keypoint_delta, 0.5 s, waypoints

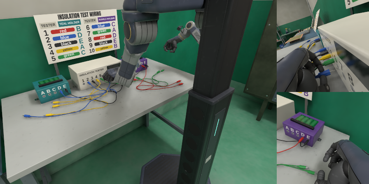R 219 378 1252, -30 91 -27, -68 0 74, 12, tips 18 28 106, 17 66 108, 6 43 74, -10 40 66, -21 39 59. L -235 501 1037, -54 84 9, 72 41 56, 1, tips 18 -35 106, 19 -56 108, 7 -46 61, -10 -44 55, -22 -43 50. Base. Camera 532, -2 50 87, 100 3 0

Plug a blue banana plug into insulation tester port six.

R500500500497500503503500496t500500500i500500500r500500500l500500500 L498500500497499496504503501t501490494i502510494m500500500r500500500l500501501 B500500500
